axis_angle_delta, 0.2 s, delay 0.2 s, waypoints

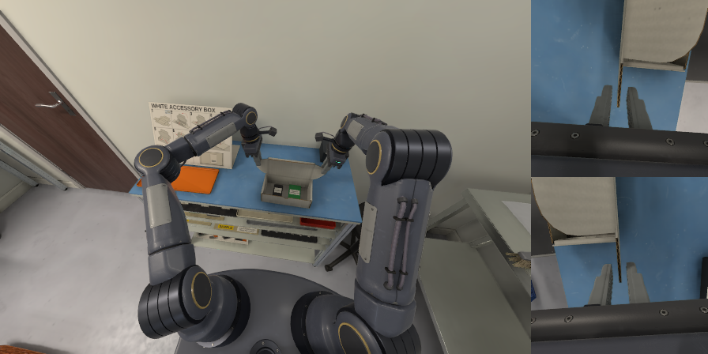R 578 -164 148, 2 19 -98, 100 -2 2, 17. L 587 116 148, 1 -19 -98, -100 3 -1, 18. Base. Head 8 50. Camera 50 11 702, 63 9 -77, 14 -99 0

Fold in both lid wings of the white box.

right position: 0.1 0.0 -0.1; gripper: 1.0
left position: 0.1 -0.1 0.0; rotation: 0.43 0.89 0.15 0.5; gripper: 1.0
base: 0.0 0.0 0.0
